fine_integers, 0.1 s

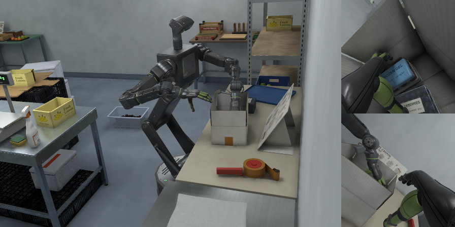R 402 -366 1064, 44 25 -87, 75 42 50, 96, tips 15 -12 123, 21 106 124, 4 106 125, -12 107 121, -28 104 102. L 520 -205 901, -1 1 -100, -39 92 1, 96, tips 15 36 106, 21 -129 107, 4 -137 103, -13 -131 104, -31 -125 83. Base. Camera 1301 -1862 1845, -54 72 -42, 82 56 -9
40221,-36569,106445,14159,24235,6532,9600,1533,-1214,12289,2087,10631,12398,420,10605,12525,-1224,10726,12125,-2806,10433,10224,52029,-20528,90130,6227,-30748,-109,9600,1510,3638,10637,2132,-12938,10687,378,-13685,10252,-1287,-13105,10398,-3073,-12525,8308,0,0,0

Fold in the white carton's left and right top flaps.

40220,-36541,106461,14149,24237,6522,9581,1459,-1221,12295,2109,10573,12433,399,10624,12487,-1221,10711,12129,-2801,10433,10243,52080,-20432,90096,6242,-30734,-133,9600,1501,3660,10616,2119,-12983,10750,376,-13117,10737,-1279,-13108,10392,-3055,-12538,8302,-2,15,3
